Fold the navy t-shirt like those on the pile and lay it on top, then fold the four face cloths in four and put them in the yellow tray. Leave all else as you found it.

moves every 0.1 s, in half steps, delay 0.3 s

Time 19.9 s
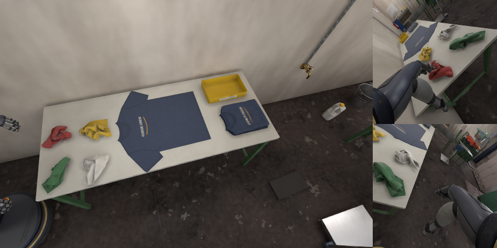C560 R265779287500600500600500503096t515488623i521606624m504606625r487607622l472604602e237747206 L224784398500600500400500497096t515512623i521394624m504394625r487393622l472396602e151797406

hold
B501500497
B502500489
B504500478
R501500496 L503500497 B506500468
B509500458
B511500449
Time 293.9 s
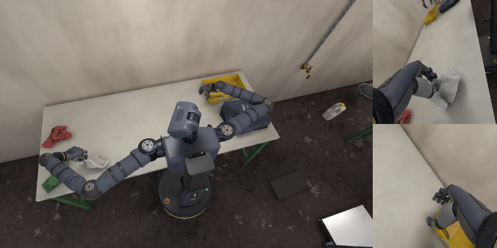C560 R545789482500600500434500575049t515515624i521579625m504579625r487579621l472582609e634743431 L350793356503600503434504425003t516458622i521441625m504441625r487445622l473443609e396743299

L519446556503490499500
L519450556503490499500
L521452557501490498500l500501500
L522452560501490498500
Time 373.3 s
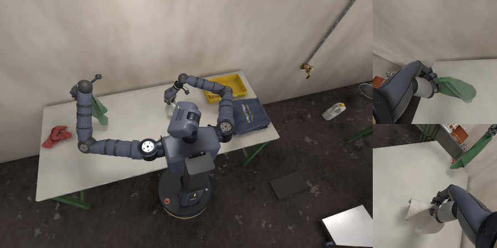C560 R482794469500600499410500456005t517539623i521558625m505559625r487554621l472556609e579758466 L356737433493600505583509445002t518459623i521440626m504444624r487448622l473445609e375745358

hold
hold
hold
hold
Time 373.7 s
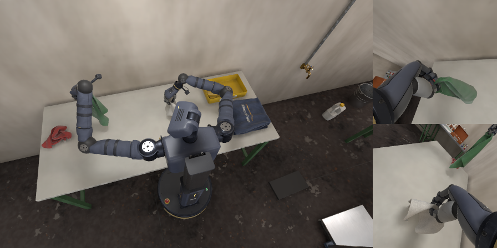C560 R482794469500600499410500456005t517539623i521558625m505559625r487554621l472556609e579758466 L356737433493600505583509445002t518459623i521440626m504444624r487448622l473445609e375745358

hold
hold
hold
hold
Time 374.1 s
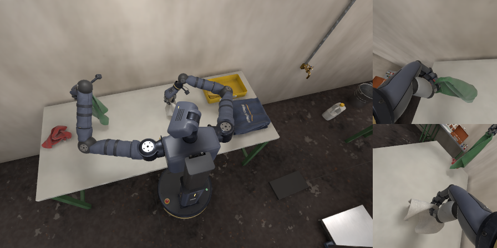C560 R482794469500600499410500456005t517539623i521558625m505559625r487554621l472556609e579758466 L356737433493600505583509445002t518459623i521440626m504444624r487448622l473445609e375745358

hold
hold
R502498501500506500500 L508498501500506500500
R502494501500512500500 L514498503500512500500
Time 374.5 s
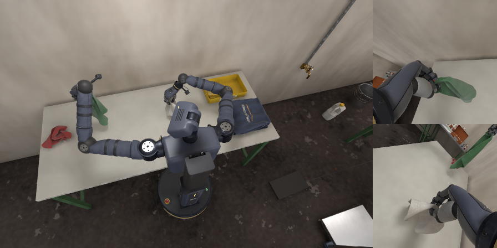C560 R482794469500600499410500456005t517539623i521558625m505559625r487554621l472556609e579758466 L356737433493600505583509445002t518459623i521440626m504444624r487448622l473445609e375745358

R504490501500516500500 L522500504500516500500
R505488504500522500500 L530500505500520500500
R506486507500526500500 L535498505500526500500
R505484508502530501500e520480497 L536498505501528498500
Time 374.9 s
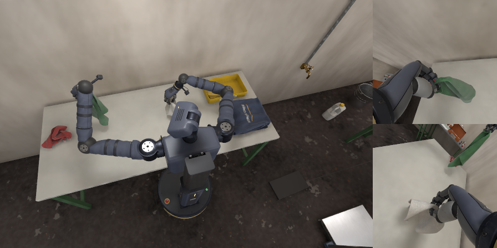C560 R482794469500600499408500461005t516539623i521558625m505559625r487554621l472556609e580757466 L358737434493600505580509440001t518459623i521440626m504444624r487448622l473445609e375745358

R505484508502530501500e520474497 L537498503501528498500
R507484511500530500500r500499500 L538500502500528500500
R507484511500530500500 L538500502500530500500
R508484512500530500500 L538500502501530498500
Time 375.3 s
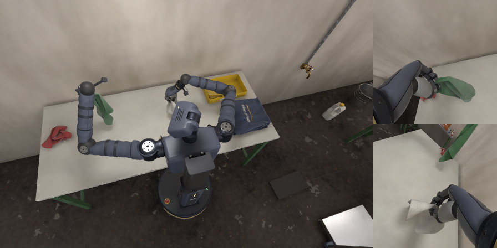C560 R484791471500600500402500481005t516539623i521558625m505559625r487554621l472556609e583754465 L366737435494600506566509426001t518459623i521440626m504444624r487448622l473445609e375746356

R508486514500530500500 L539498500501528498500
R508484514500530500500 L537498499500528500500
R510484514502530501500 L537498499500528500500
R510484514502530501500 L537500499501528498500
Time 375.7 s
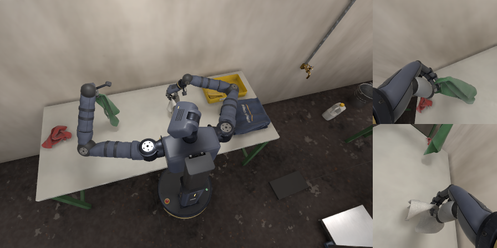C560 R485787473500600499400500504005t515539623i522558625m505559625r487553621l472556609e587750465 L374737435496600508549509413001t518459622i521441626m504445624r487448622l473445609e375746354

R510482514500530500500 L537500497501526498500
R511482517501530498500 L537500493500524500500e501498487
R512482519501530498500 L538502491500522500500e501496487
R512482519500530500500 L540502490500522500500
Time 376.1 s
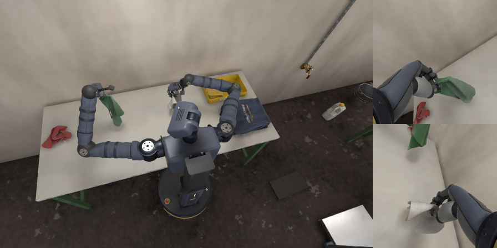C560 R487784476500600500404500527004t514539623i522558625m505559625r487553621l472556609e589747464 L382737435498600508529509405000t518458622i521441626m504445624r487448622l473445609e375747353

R513482522500530500500 L541502488500524500500
R514480525500530500500 L540502485501524498500
R516482525500530500500e501476496 L539502483501522498500
R513482527500530500500 L539502483500522500500
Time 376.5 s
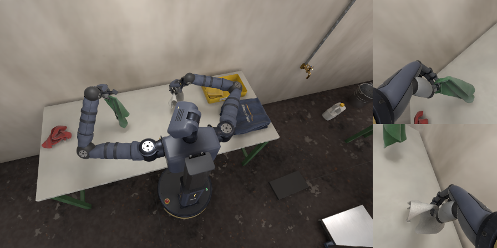C560 R489780481500600500412500548004t514539623i522557625m505559625r487553621l472556609e590743463 L391737433499600509512509401000t518458622i521441626m504445624r487448622l473445609e375746351

R515480527500530500500 L539504483500522500500
R515482527501530498500 L539504483498524499500
R517486528501530498500 L538504484499524497500
R515486527500530500500 L538504484501522498500
